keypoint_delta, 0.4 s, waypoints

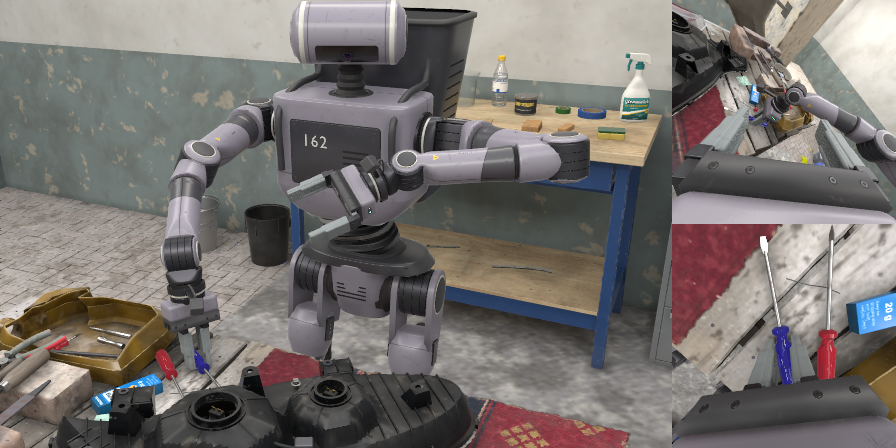R -273 759 1211, 9 99 -15, -84 0 -54, 21. L -64 490 1262, -91 31 -27, -40 -49 78, 94. Camera 1655, -1 37 93, 100 2 0

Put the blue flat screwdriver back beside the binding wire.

R500500500512500508487500492 L500500500
